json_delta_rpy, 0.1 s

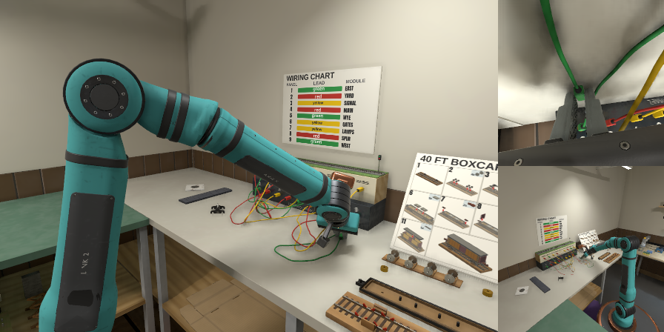R 543 -539 18, 68 -19 -71, 28 96 0, 11. Camera -335 -447 417, 95 22 -21, 22 -97 0

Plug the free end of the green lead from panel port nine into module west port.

{"arm": {"grip": 0.00}}
